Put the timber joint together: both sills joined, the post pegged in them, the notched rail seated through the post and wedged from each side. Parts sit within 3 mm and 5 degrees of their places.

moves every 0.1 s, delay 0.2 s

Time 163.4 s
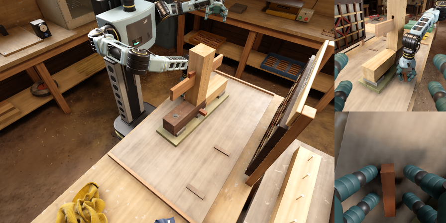C549 R530696458502600500597498475033t518477631i519526632m481526631r481477631e469614418 L574616541477513404403497523095t519556631i519445631m481445631r481555631e518633618

Rm500497500
Rm500498500 Lt500493500i500506500m500506500r500494500
R498498500 L497502500502499500500t500487500i500512500m500512500r500488500
R498493500r500498501 L496505499504498501500t500487500i500512500m500512500r500488500
R498485500 L493511499509497502500t500487500i500512500m500512500r500488500
R498476500t500501500r500502500 L490518498513495502500t500487500i500512500m500512500r500488500
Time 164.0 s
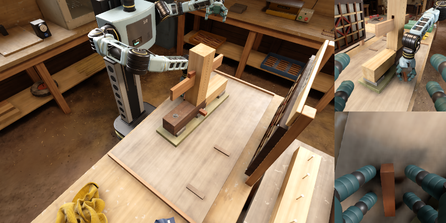C549 R529696458502600500597498475032t518476631i519524631m481523631r481475631e469613418 L574616541477514404403497523080t519547631i519451631m481451631r481549631e518633618

R497468499r500503499 L487525497517493502500t500487500i500512500m500512500r500488500
R494462499t500502500 L486531496521492502500t500488500i500512500m500512500r500488500
R487459497 L485536495523491502500t500489500i500512500m500512500r500488500
R478457495 L485540493524491501500t500495500i500511500m500511500r500489500
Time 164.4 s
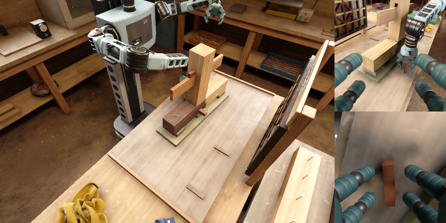C549 R529689458502600500597498475032t518476632i519524631m481523631r481476631e467609417 L571622540482526405402492517051t519532631i519464631m481464631r481536631e514634619

R467457493 L485543491524491500500t500496500i500505500m500505500r500495500e485497506
R458456491 L485545488524491498500t500499500e488496505
R452455489 L484549483524491496500t500494499i500508498m500508498r500492498e491494504
R449455488 L484552477523492493500t500500501i500501499m500501499r500499499e495490504
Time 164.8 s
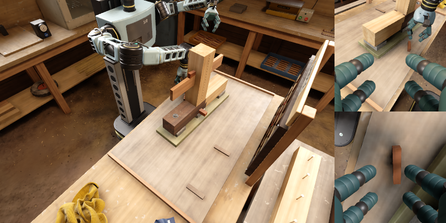C549 R523676456503600499597497475031t518477632i519524631m481523631r481477631e460602411 L567635538490549413401488504033t519524631i519475631m481475631r481525631e509632621

R447455488 L483553469520494491500t500495499i500509498m500509498r500491498e503487502
R447456488 L482553462517497490500t500502501i500499501m500499501r500501501e512484501
R449459489 L480550455512499490500e523482496
R454463490 L478546449507502491500e533483491
